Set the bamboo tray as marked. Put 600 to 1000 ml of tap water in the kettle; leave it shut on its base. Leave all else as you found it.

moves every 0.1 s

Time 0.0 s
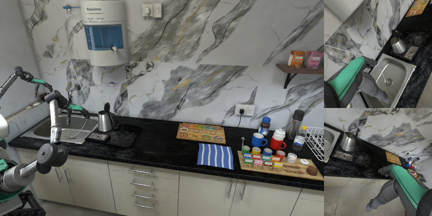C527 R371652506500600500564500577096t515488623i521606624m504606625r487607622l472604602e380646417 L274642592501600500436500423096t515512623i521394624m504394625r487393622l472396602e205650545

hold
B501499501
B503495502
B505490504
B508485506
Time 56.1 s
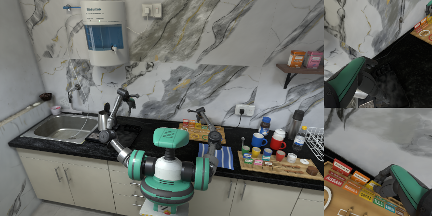C527 R588736643503599514524486596003t515538625i524556626m507557626r490542558l478541552e596708530 L441678587501600500481500402096t515512623i521394624m504394625r487393622l472396602e405700531

Rt500498500i500502500m500502500
Rt500496500i500504500m500504500
Rt500494500i500505500m500505500r500498503l501498502
Rm500502500r500497504l501498503
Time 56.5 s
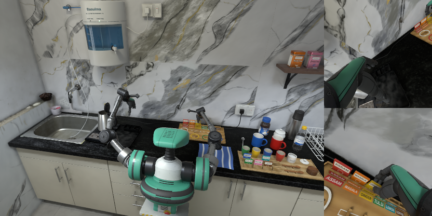C527 R588736643503599514524486596011t515534625i524560626m507561626r490541558l478541553e596708530 L441678587501600500481500402096t515512623i521394624m504394625r487393622l472396602e405700531

Ri500502500r500499506l501498503
Rl500500505
R500492500r500501503l500501503
R500483499i499499500r500500502l500500503
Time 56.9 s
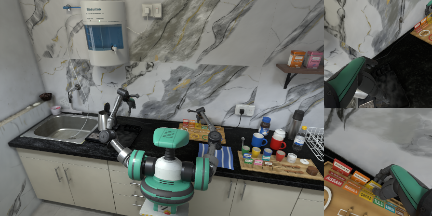C527 R588735643503599514525486596015t515532625i524562626m507562626r490540564l479539558e596708530 L442678587501600500481500402096t515512623i521394624m504394625r487393622l472396602e405700531

R502473495
R506470488e506485493
R513476476499500500500e526485481
R520487461r499500501
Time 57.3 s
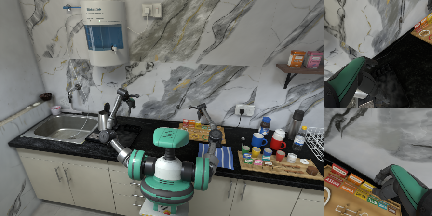C527 R590724638503599514524486596014t515532625i523561626m507562626r491540565l479539560e599703527 L441678588501600500481500402096t515512623i521394624m504394625r487393622l472396602e405700531

R525497451498500501500
R527499448
R526500449498499501500
R526500449e538502458
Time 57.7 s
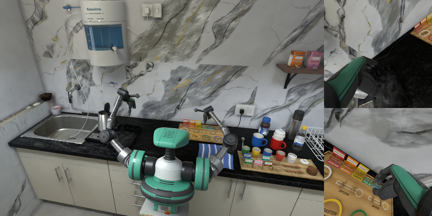C527 R600724619502599513524487596014t515532625i523561626m507562626r490540566l479539560e619703511 L442678587501600500481500402096t515512623i521394624m504394625r487393622l472396602e406700532

R525500448497499501500
R526499448
R526500448497500500500
R526500449497500500500
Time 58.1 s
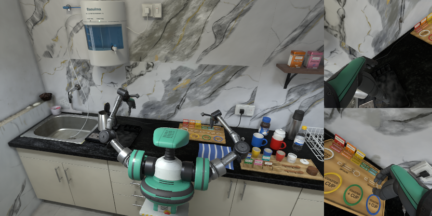C527 R610724598502599510524489597014t515532625i523561626m507562626r490540566l479539560e632706494 L441678587501600500481500402096t515512623i521394624m504394625r487393622l472396602e405700531

R526500449
R526500449498499501500
R526500448498499500500
R526500448497499500500
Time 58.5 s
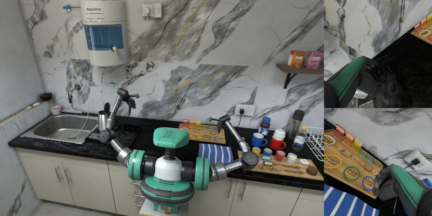C527 R620724578502600508523491597014t515532625i523561626m507562626r490540566l479539560e638712476 L442678587501600500481500402096t515512623i521394624m504394625r487393622l472396602e405700531

R526500449
R526500449498500501500
R526500449498500501500
R526500449497500501500
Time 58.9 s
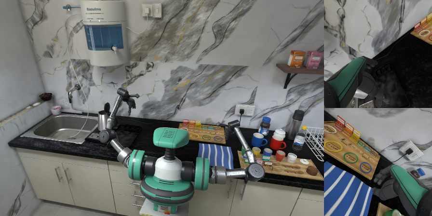C527 R630724558501600506523494597014t515532625i523561626m507562626r490540566l479539560e640720459 L442678587501600500481500402096t515512623i521394624m504394625r487393622l472396602e405700531

R526499449
R526500449498499500500e494521466
R526500448498499500500e493523469
R526500449497499500500e492523474 Le501502502
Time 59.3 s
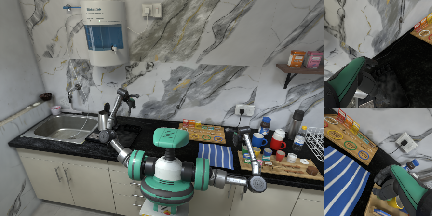C527 R640724538501600504522496597014t515532625i523561626m507562626r490540566l479539560e637728445 L441678587501600500481500402096t515512623i521394624m504394625r487393622l472396602e406701532

R526499449e490520475
R526499449498500500500e489515475
R524502452498500500500e488511474
R522504458e489512480
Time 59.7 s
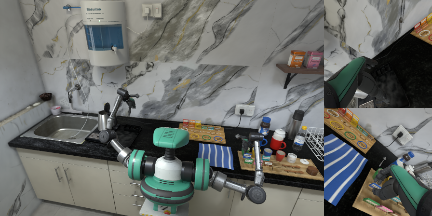C527 R650725517501600502522498597014t515532625i523561626m507562626r490540566l479539560e633735434 L441678587501600500481501402096t515512623i521394624m504394625r487393622l472396602e405700532

R516508471498500500500
R508512484
R502512494
hold
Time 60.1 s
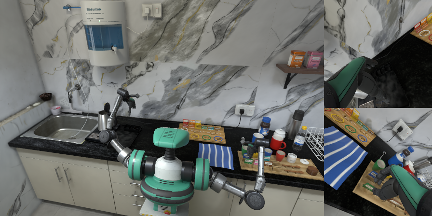C527 R654729509501600501522499598014t515532625i523561626m507562626r490540566l479539560e629739430 L442678587501600500481500402096t515512623i521394624m504394625r487393622l472396602e406700532

hold
hold
hold
R499507499
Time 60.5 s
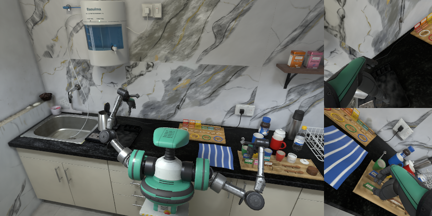C527 R654729509501600500522500597014t515532625i523561626m507562626r490540566l479539560e629739429 L442678587501600500481500402096t515512623i521394624m504394625r487393622l472396602e406700532

R499514499500499500500
R499519499
R500517499
R500511499
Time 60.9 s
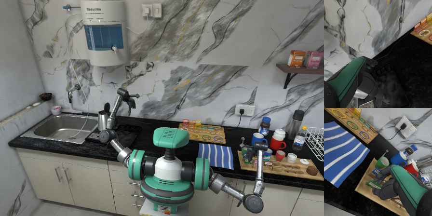C527 R654736509501600500521500598014t515532625i523561626m507562626r490540566l479539560e627741426 L442678587501600500481500402096t515512623i521394624m504394625r487393622l472396602e406700532

hold
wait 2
R500500500t500506500i500494500m500494500
hold
Rt500506500i500493500m500494500
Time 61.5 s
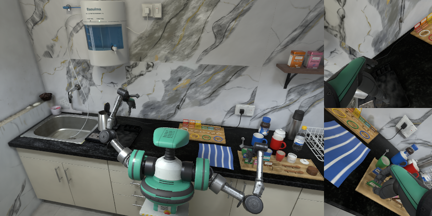C527 R654736509501600500521500598006t515536625i523557626m507557626r490540566l479539560e626742425 L442678587501600500481500402096t515512623i521394624m504394625r487393622l472396602e406700532

Rt500506500i500493500m500494500
R500494500t500506499i500498499m500499499
R500485499t500504498i499496498m499497498r500500499
R500474500t501508496i499494497m499496497r500500497l500500498e510492513
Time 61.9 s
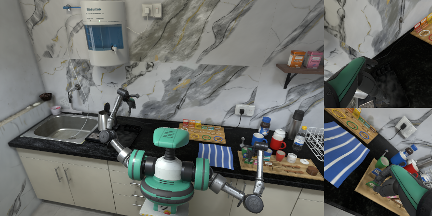C527 R654734509500600500521500598002t515538625i524555626m507556626r490540566l479539560e627741426 L442678587501600500481500402096t515512623i521394624m504394625r487393622l472396602e406700532

R499466501l501500497e513487517
R498463505r500500497e515484522
R495464511500500501500t501508498r500500497l501501497
R491470522501500501500
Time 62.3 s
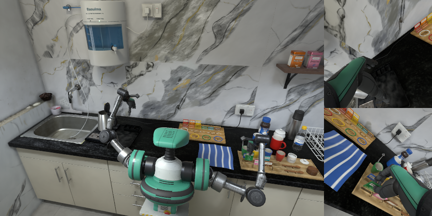C527 R653720511500600501521499598001t515538624i524554625m506555625r490540562l479539556e633735434 L442678587501600500481500402096t515512623i521394624m504394625r487393622l472396602e406700532

R486479535501500501500r500500497l500500498
R482489546502500501500r500501497l500500498
R479495552502500501500
R478499553502500501500
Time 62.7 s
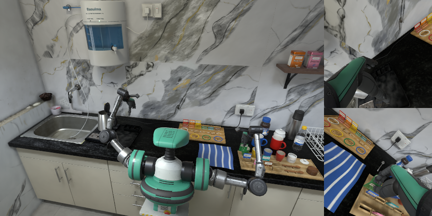C527 R647715528499600502521498598001t515538624i524554625m506555625r490541559l479540554e637727444 L442678587500600500481500402096t515512623i521394624m504394625r487393622l472396602e406700532

R478499553503500502500r500501499l500501499
R478500553503500502500
R478500554503500502500
R478500554503500501500
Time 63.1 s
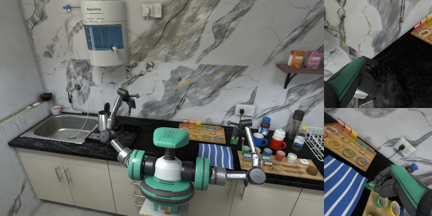C527 R638714549496600505521496598001t515538624i524554625m506555625r490541558l478541553e640720457 L442678587500600500481500402096t515512623i521394624m504394625r487393622l472396602e406700532

R478499554503500501500
R479499553503500501500e497484537
R479500553503500502500e495483537
R479499553503500501500
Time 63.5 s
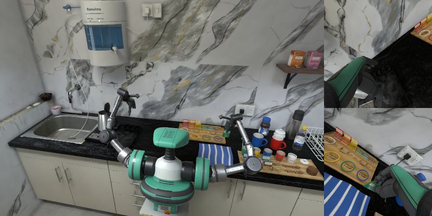C527 R629714571494599508521493598001t515538624i524554625m506555625r490541558l478541553e639714472 L442678587500600500481500402096t515512623i521394624m504394625r487393622l472396602e406700532

R478500554503500501500
R478499554503500501500
R479499554503500501500
R479499553503500502500e481489541
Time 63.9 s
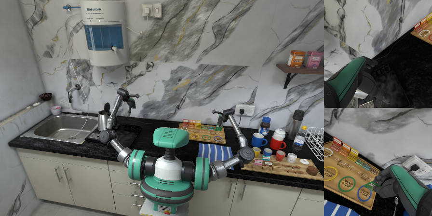C527 R620714593492599511521491597001t515538624i524554625m506555625r490541558l478541553e634709490 L442678587500600500481500402096t515512623i521394624m504394625r487393622l472396602e406700532

R479499553503500502500e477487541
R479499553503500501500
R479499554503500501500
R479501554504500501500
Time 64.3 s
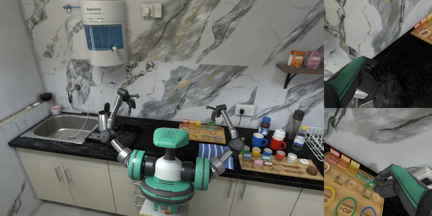C527 R612714614489599513521489597001t515538624i524554625m506555625r490541558l478541553e623704507 L442678588500600500481500402096t515512623i521394624m504394625r487393622l472396602e406701532

R480504553504500501500
R484512546
R489521537
R494526525502501500500
